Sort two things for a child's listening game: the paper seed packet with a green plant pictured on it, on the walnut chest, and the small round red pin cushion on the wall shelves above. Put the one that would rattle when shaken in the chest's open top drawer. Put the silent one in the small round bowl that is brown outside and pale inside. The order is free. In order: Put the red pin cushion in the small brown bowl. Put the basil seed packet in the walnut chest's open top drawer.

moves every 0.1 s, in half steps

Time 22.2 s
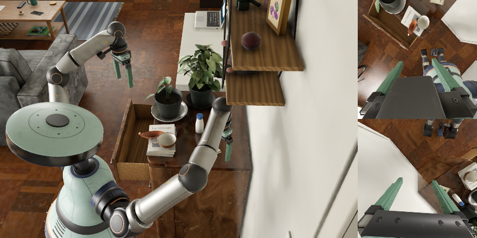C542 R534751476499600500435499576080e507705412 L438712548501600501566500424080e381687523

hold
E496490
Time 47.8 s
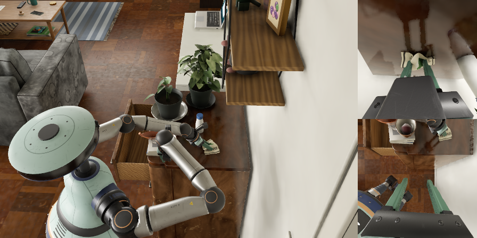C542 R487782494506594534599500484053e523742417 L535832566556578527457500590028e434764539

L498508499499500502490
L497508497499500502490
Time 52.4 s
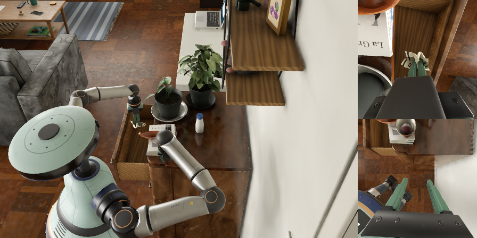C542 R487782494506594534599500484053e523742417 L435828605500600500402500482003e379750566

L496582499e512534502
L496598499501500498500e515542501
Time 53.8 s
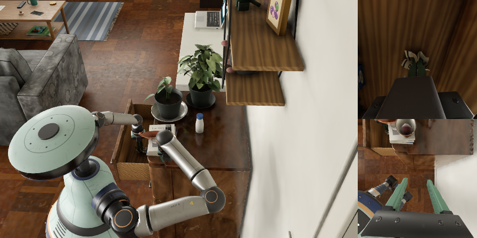C542 R487782494506594534599500484053e523742417 L434877605500600500402500482003e393779562

L500500500500500500540
L500500500500500500540
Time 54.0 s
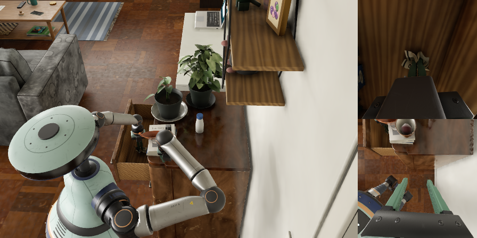C542 R487782494506594534599500484053e523742417 L434877605500600500402500482006e393779562

L500500500500500500540
L500500500500500500538
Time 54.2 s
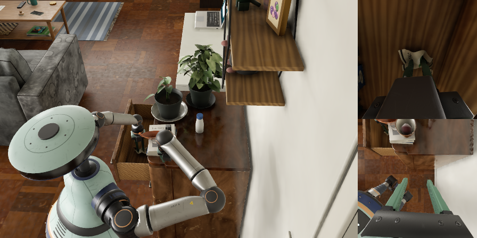C542 R487782494506594534599500484053e523742417 L434877605500600500402500482021e393779562

hold
hold
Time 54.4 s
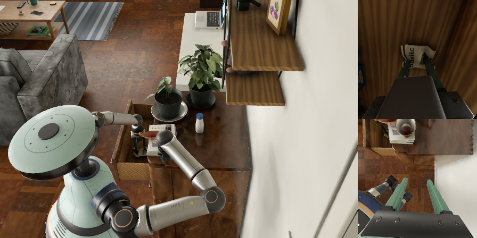C542 R487782494506594534599500484053e523742417 L434877605500600500402500482044e393779562

hold
hold
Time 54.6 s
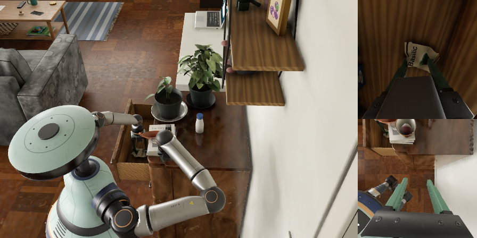C542 R487782494506594534599500484053e523742417 L434877605500600500402500482055e393779562

L500498500
L500484500
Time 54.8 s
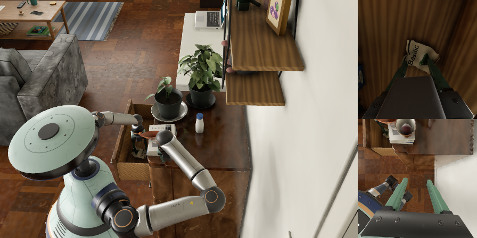C542 R487782494506594534599500484053e523742417 L434877605500600500402500482055e393779562

L499464502e488466515
L499446502
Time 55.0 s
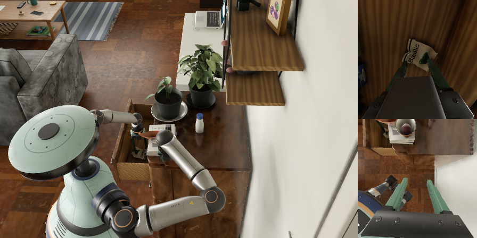C542 R487782494506594534599500484053e523742417 L434874605500600500402500482055e392775563

L499432502
L500414500
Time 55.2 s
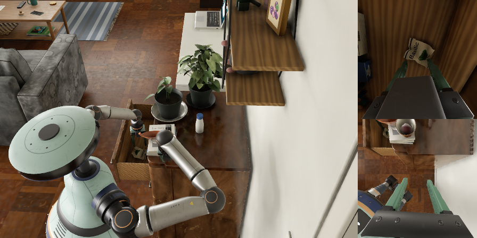C542 R487782494506594534599500484053e523742417 L434868605500600500402500482055e388769565

L500398500e470432512
L500388500
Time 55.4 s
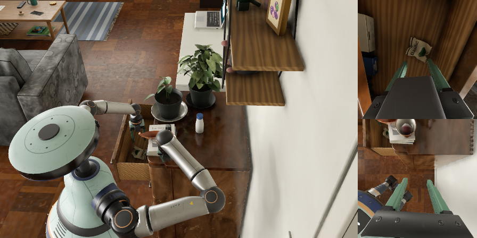C542 R487782494506594534599500484053e523742417 L434855605501600500402501482055e385762566

L500388500
L499394502
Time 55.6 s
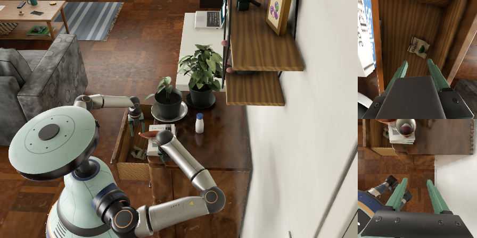C542 R487782494506594534599500484053e523742417 L434845605501600500402501482055e381755567

L499402502
L500426500
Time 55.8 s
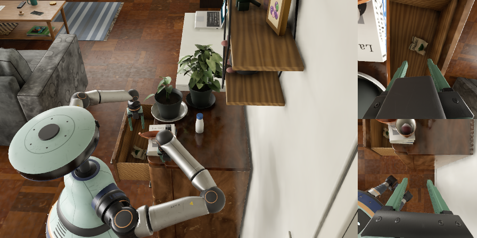C542 R487782494506594534599500484053e523742417 L434834605501600500402501482055e378751567

L500448500e497472497
L500474500e501484498
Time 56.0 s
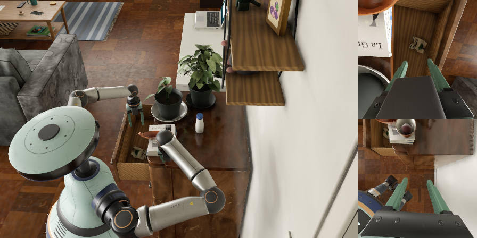C542 R487782494506594534599500484053e523742417 L434825605501600500402501482055e377748566

hold
hold
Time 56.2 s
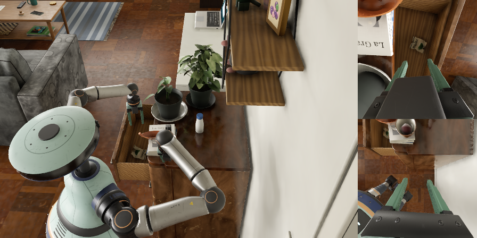C542 R487782494506594534599500484053e523742417 L434824605501600500402501482055e377748566

hold
E501501
